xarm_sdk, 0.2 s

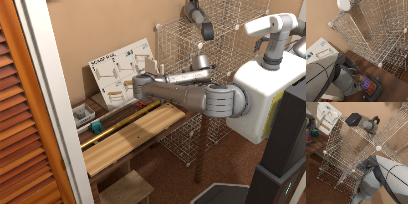R 355 -512 240, 0 0 -100, 100 0 0, 104, tips 9 -10 133, 25 112 135, 7 113 135, -11 113 131. L 533 -96 118, 0 0 -100, -96 28 0, 20, tips 16 -33 134, 25 -70 135, 7 -69 134, -11 -65 132. Base. Camera -406 933 1107, 61 -49 -63, -63 -77 -1
right.set_servo_cartesian([355.3, -511.9, 239.8, -179.9, -0.1, 90.0])
right.set_gripper_position(850)
right.move_thumb(8.8, -10.0, 133.1)
right.move_index(24.9, 112.3, 134.9)
right.move_middle(6.5, 112.7, 135.3)
right.move_ring(-11.4, 113.1, 131.3)
left.set_servo_cartesian([532.7, -96.4, 118.5, -179.8, 0.3, -106.2])
left.set_gripper_position(164)
left.move_thumb(15.7, -33.0, 133.7)
left.move_index(25.3, -70.0, 135.2)
left.move_middle(6.6, -68.5, 134.4)
left.move_ring(-11.2, -65.3, 131.6)
base.move(0.0, 0.0, 0.0)

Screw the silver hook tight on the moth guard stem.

right.set_servo_cartesian([355.3, -511.6, 240.0, -179.8, -0.2, 90.0])
left.set_servo_cartesian([533.6, -94.8, 118.7, -180.1, 0.1, -132.2])
left.set_gripper_position(41)
left.move_thumb(15.7, -44.2, 130.2)
left.move_index(23.8, -60.8, 132.5)
left.move_middle(6.6, -67.1, 134.1)
left.move_ring(-11.2, -65.2, 131.6)
base.move(-0.1, -0.1, 0.0)
